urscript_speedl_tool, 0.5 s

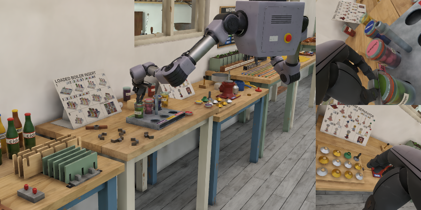R 621 393 2464, -3 100 6, -44 -6 90, 96, tips 15 -12 123, 26 105 124, 5 106 125, -16 106 122, -40 102 103. L -100 572 2089, -23 96 15, -31 7 -95, 4, tips 14 -33 123, 22 -60 125, 5 -44 63, -12 -42 56, -28 -40 51. Base. Camera 709, 0 28 96, 100 -2 0

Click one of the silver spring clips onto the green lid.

speedl(in_tool([0.000, 0.000, 0.000, 0.00, 0.00, 0.00]), a=5) # right
rq_move(0) # right
set_thumb([0.000, 0.000, 0.000]) # right
set_index([0.000, 0.000, 0.000]) # right
set_middle([0.000, 0.000, 0.000]) # right
set_ring([0.000, 0.000, 0.000]) # right
set_little([0.000, 0.000, 0.000]) # right
speedl(in_tool([-0.014, -0.006, -0.033, 0.01, -0.02, 0.00]), a=5) # left
rq_move(255) # left
set_thumb([-0.002, 0.001, 0.000]) # left
set_index([0.000, 0.000, 0.000]) # left
set_middle([0.000, 0.000, 0.000]) # left
set_ring([0.000, -0.002, 0.000]) # left
set_little([0.000, 0.000, 0.000]) # left
set_base([0.000, 0.000, 0.000])
